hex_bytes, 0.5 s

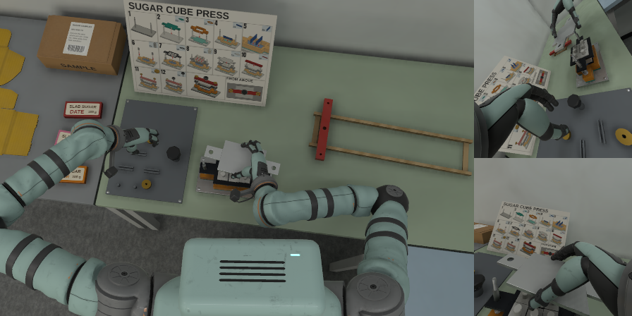R 9 1068 323, -54 77 34, 34 -17 93, 76, tips 13 -6 105, 18 79 105, 3 86 105. L -250 1090 367, 0 100 0, -84 0 -54, 36, tips 13 -15 104, 20 -64 105, 5 -64 105. Base. Camera 1234, 0 96 29, 100 0 0

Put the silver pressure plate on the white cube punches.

84E74F8D88938307453F47ED7FC7FF8008008008008008008008008008008008008AD800800800800800800800800800800800800
